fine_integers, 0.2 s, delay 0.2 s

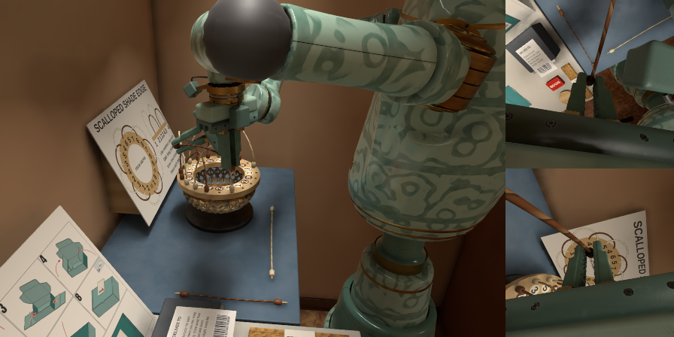R 534 112 281, 83 25 -49, 49 6 87, 11. L 374 208 313, -8 4 -100, -51 -86 0, 11. Base. Camera 137 859 651, 25 -85 -46, -95 -30 3
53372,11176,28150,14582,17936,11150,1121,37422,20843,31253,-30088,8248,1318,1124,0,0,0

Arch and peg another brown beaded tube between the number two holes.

53144,11095,28283,14565,17916,11178,0,37165,20739,31426,-30069,8246,1240,0,-7851,-4071,-14
